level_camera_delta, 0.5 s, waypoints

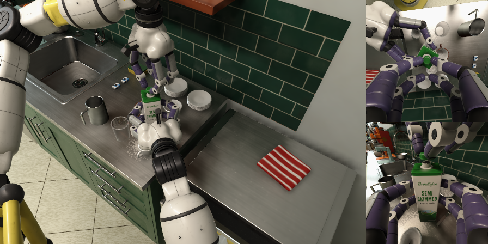R -110 766 748, -24 26 94, 97 1 25, 59, tips 29 -42 234, 29 43 234, -29 43 234, -29 -42 234. L -95 643 776, 0 100 1, -72 -1 70, 20, tips 30 22 234, 29 -23 234, -29 -17 232, -29 17 232. Camera 910, 1 74 67, 100 -2 0

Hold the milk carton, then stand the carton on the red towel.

R500500500500500500485t500529491i500460486m500459486r500539486 L500502500499500499485t500496498i500507498m500500501r500500501
